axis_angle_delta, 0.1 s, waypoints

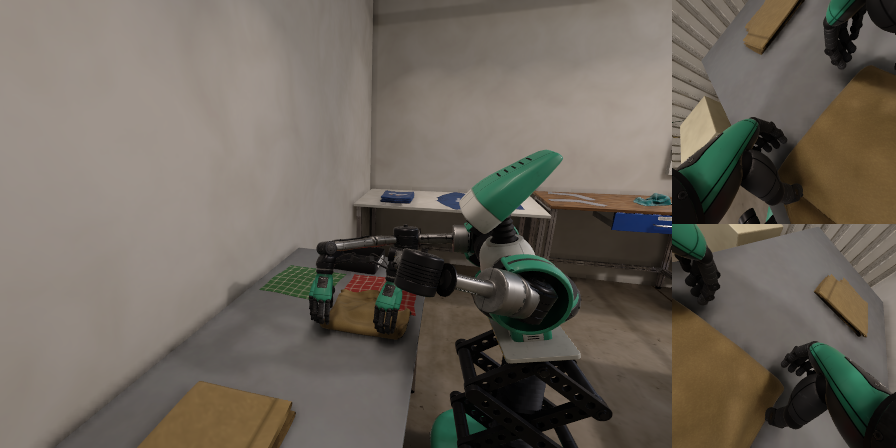R 621 39 61, 0 -20 -98, 0 98 -20, 65, tips 15 7 124, 21 87 126, 4 87 126, -12 87 122, -28 90 109. L 425 52 60, -7 -19 -98, -34 -92 20, 65, tips 15 -6 124, 21 -86 125, 4 -86 125, -13 -87 121, -28 -89 109. Base. Camera 380 1020 681, 20 -94 -29, -98 -20 -1

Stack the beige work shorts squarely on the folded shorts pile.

right position: -0.1 -0.1 -2.1; rotation: 0.88 -0.44 -0.19 0.2; gripper: 6.4; thumb: 0.0 0.0 0.0; index: 0.0 0.0 0.0; middle: 0.0 0.0 0.0; ring: 0.0 0.0 0.0; little: 0.0 -0.1 0.0
left position: 0.0 0.1 -2.1; rotation: -0.72 -0.09 -0.68 0.3; gripper: 6.4; thumb: 0.0 0.0 0.0; index: 0.0 0.0 0.0; middle: 0.0 0.0 0.0; ring: 0.0 0.0 0.0; little: 0.0 0.0 0.0
base: 0.0 0.0 0.0
